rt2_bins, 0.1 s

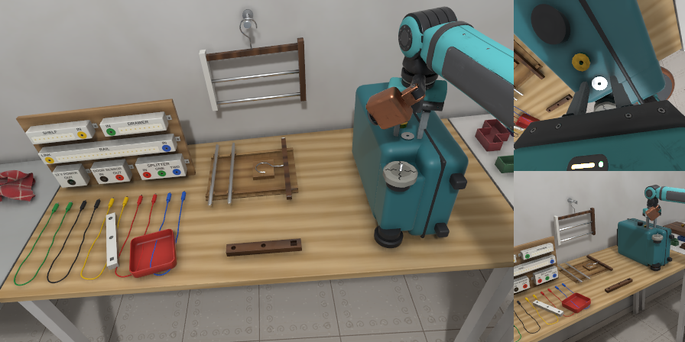R 670 -132 1057, 0 0 -100, -70 -71 0, 39. Camera 160 393 1570, 72 -22 -66, -39 -91 -12

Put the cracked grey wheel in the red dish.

0 123 133 131 128 128 120 165
